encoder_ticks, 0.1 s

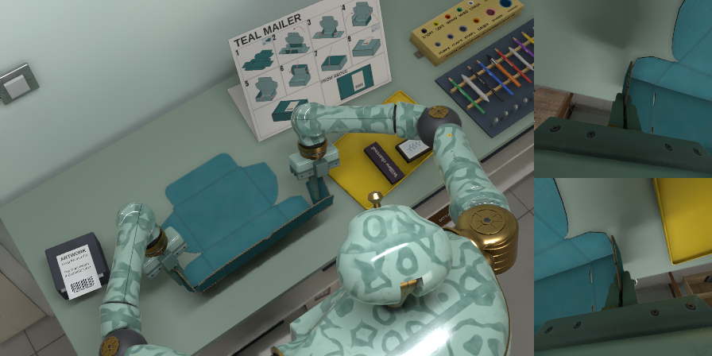R joints 74 33 -90 77 135 -106 85, 428 -176 78, -45 16 -88, -18 -98 -9, 2. L joints 62 34 -69 76 132 -127 92, 434 215 84, -45 -12 -88, 14 -99 6, 2. Torso joints 384. Base. Camera -100 333 1570, 38 -26 -89, -57 -82 -1
2887,2425,1023,2926,3579,838,3016,2,2759,2439,1261,2912,3549,602,3092,2,384,0,0,2048

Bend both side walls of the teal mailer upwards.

2892,2344,985,2752,3739,711,3007,4,2807,2365,1188,2734,3703,498,3096,4,384,0,0,2048
